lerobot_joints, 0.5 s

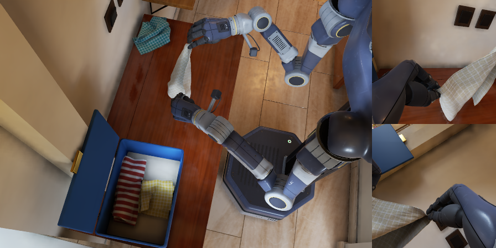R joints -25 10 26 124 33 -58 -48, 516 -99 302, 75 16 -65, 47 55 68, 0, tips 15 46 125, 23 52 126, 3 47 125, -12 47 122, -28 49 110. L joints 54 18 -72 107 29 -50 44, 516 36 169, 20 -71 -68, -98 -14 -14, 0, tips 14 -42 125, 21 -51 126, 3 -48 126, -13 -47 121, -28 -49 109. Torso joints 620. Base. Camera 401 558 1233, 7 -37 -93, -97 -23 2
{"right_j1.pos": -24.8, "right_j2.pos": 10.4, "right_j3.pos": 26.0, "right_j4.pos": 124.4, "right_j5.pos": 33.2, "right_j6.pos": -57.6, "right_j7.pos": -47.6, "right_grip.pos": 0, "right_thumb_x.pos": 14.9, "right_thumb_y.pos": 46.0, "right_thumb_z.pos": 124.7, "right_index_x.pos": 22.8, "right_index_y.pos": 52.2, "right_index_z.pos": 126.3, "right_middle_x.pos": 2.6, "right_middle_y.pos": 46.7, "right_middle_z.pos": 125.5, "right_ring_x.pos": -12.4, "right_ring_y.pos": 47.0, "right_ring_z.pos": 121.7, "right_little_x.pos": -27.9, "right_little_y.pos": 48.6, "right_little_z.pos": 109.6, "left_j1.pos": 54.0, "left_j2.pos": 18.2, "left_j3.pos": -71.7, "left_j4.pos": 107.1, "left_j5.pos": 28.6, "left_j6.pos": -49.7, "left_j7.pos": 43.5, "left_grip.pos": 0, "left_thumb_x.pos": 14.1, "left_thumb_y.pos": -41.7, "left_thumb_z.pos": 124.7, "left_index_x.pos": 21.0, "left_index_y.pos": -50.8, "left_index_z.pos": 125.8, "left_middle_x.pos": 3.3, "left_middle_y.pos": -48.2, "left_middle_z.pos": 126.1, "left_ring_x.pos": -12.7, "left_ring_y.pos": -47.2, "left_ring_z.pos": 121.1, "left_little_x.pos": -27.7, "left_little_y.pos": -48.6, "left_little_z.pos": 109.2, "t1.pos": 620.5, "forward.pos": 0.0, "left.pos": 0.0, "turn_left.pos": 0.0}

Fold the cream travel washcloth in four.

{"right_j1.pos": -27.3, "right_j2.pos": 9.1, "right_j3.pos": 27.3, "right_j4.pos": 127.5, "right_j5.pos": 26.1, "right_j6.pos": -61.8, "right_j7.pos": -26.7, "right_grip.pos": 0, "right_thumb_x.pos": 19.4, "right_thumb_y.pos": 78.4, "right_thumb_z.pos": 108.5, "right_index_x.pos": 18.5, "right_index_y.pos": 30.4, "right_index_z.pos": 116.3, "right_middle_x.pos": 4.6, "right_middle_y.pos": 37.5, "right_middle_z.pos": 120.6, "right_ring_x.pos": -12.4, "right_ring_y.pos": 47.8, "right_ring_z.pos": 121.7, "right_little_x.pos": -27.9, "right_little_y.pos": 49.1, "right_little_z.pos": 109.5, "left_j1.pos": 60.8, "left_j2.pos": 15.6, "left_j3.pos": -75.3, "left_j4.pos": 115.5, "left_j5.pos": 22.5, "left_j6.pos": -56.8, "left_j7.pos": 41.4, "left_grip.pos": 0, "left_thumb_x.pos": 19.5, "left_thumb_y.pos": -74.0, "left_thumb_z.pos": 108.5, "left_index_x.pos": 19.0, "left_index_y.pos": -32.4, "left_index_z.pos": 117.3, "left_middle_x.pos": 4.8, "left_middle_y.pos": -38.3, "left_middle_z.pos": 120.4, "left_ring_x.pos": -12.6, "left_ring_y.pos": -47.6, "left_ring_z.pos": 121.1, "left_little_x.pos": -27.7, "left_little_y.pos": -49.3, "left_little_z.pos": 109.2, "t1.pos": 619.5, "forward.pos": 0.0, "left.pos": 0.1, "turn_left.pos": 0.0}
